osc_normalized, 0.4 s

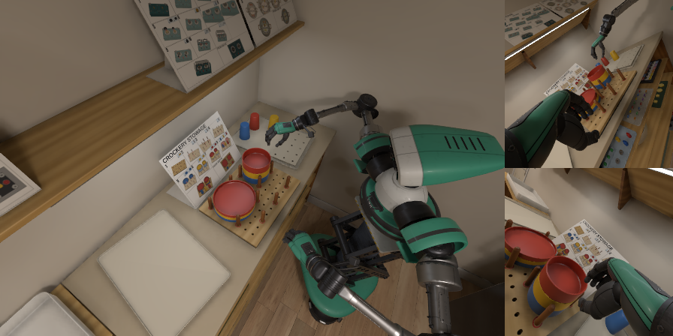R 460 -383 1084, 38 1 -93, 93 1 38, 32, tips 15 23 124, 21 70 125, 4 70 125, -12 70 122, -27 73 109. L 460 140 1085, 10 -36 -93, -24 90 -37, 31, tips 15 -24 125, 21 -70 125, 3 -70 125, -13 -71 122, -28 -72 110. Base. Camera 684 464 1895, -10 -65 -75, -99 11 4

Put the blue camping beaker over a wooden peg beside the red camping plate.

[0.058, -0.148, -0.016, 0.016, 0.032, -0.090, 0.25, 0.001, -0.024, 0.001, 0.001, 0.025, 0.000, 0.000, 0.025, 0.000, 0.000, 0.030, 0.000, 0.000, 0.020, -0.001, 0.000, 0.000, 0.000, 0.000, 0.000, 0.000, 0.35, 0.000, 0.000, 0.000, 0.000, 0.000, 0.000, 0.000, 0.000, 0.000, 0.000, 0.000, 0.000, 0.000, 0.000, 0.000, 0.000, 0.000, 0.000]
